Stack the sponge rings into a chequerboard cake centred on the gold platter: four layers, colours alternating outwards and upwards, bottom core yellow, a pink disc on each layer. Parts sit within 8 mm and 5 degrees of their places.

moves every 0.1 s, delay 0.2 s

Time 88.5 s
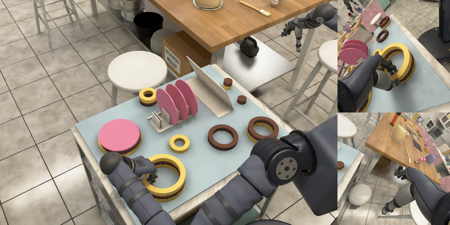C548 R634718551500600500469500595096t515488623i521606624m504606625r487607622l472604602e708691487 L481764405500600500419500441015t515469625i524440625m506439626r490460566l479460559e510726336

L500499500t501491498i499502499m500506499r500500499
L500491500t502486496i499505498m500508498r500500497l500500497
L499482501500499500500t502483495i499507497m500508497
L495477507500496500500t502485495r500500497l501500497
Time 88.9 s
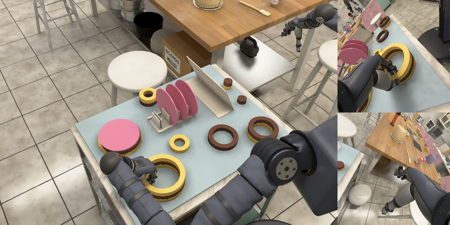C548 R634718551500600500469500595096t515488623i521606624m504606625r487607622l472604602e708691487 L481763405500600500419500441013t515468625i524440626m506439626r490460565l479460559e510726336

L489477515500493500500t501485495i498508497m499508496r500500497l501499498
L478483527500488500500i498509497m499509496l501499498
L470491537500483500500t501486496r500500497l500500498
L466496542500481500500l500500498e478476523
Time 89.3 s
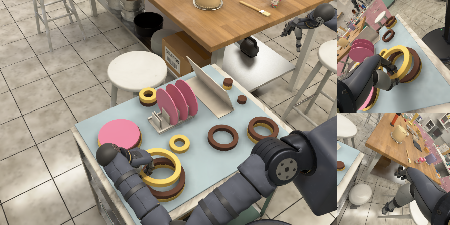C548 R634718551500600500469500595096t515488623i521606624m504606625r487607622l472604602e708691487 L477754409500600500424500435011t515466624i524440625m506439626r490460561l479460555e507723338

L466498543500481500500r500499497l500500498
L470499538501483500500
L473499533501485501500r500499498l500499498
L474501530501486501500
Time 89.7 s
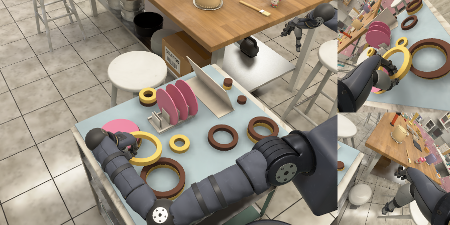C548 R634718551500600500469500595096t515488623i521606624m504606625r487607622l472604602e708691487 L463753427501600499445499417011t515466624i523440625m506440626r490459558l479460553e497713348

L475502529501486501500
L475503529501486501500t501487496r499499499e498515531
L478504528501487501500e500519533
L484505523501490500500e501514527
